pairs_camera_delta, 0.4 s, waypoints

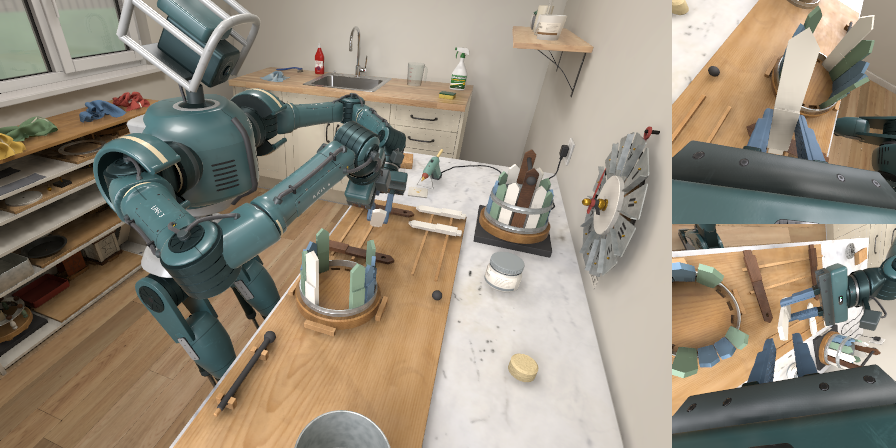R 78 -56 818, 21 36 91, 30 -91 29, 24. L 104 -17 956, -19 96 -20, -98 -18 8, 30. Base. Camera 1501, 2 -85 -53

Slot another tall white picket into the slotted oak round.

R: position x=+3 y=+0 z=+3 rotation rx=+0.6 ry=+0.3 rz=-0.6 | L: position x=+8 y=-4 z=-18 rotation rx=-7.5 ry=+11.4 rz=+3.2 grip=-9 | base forward=+0 left=+0 turn_left=+0.0
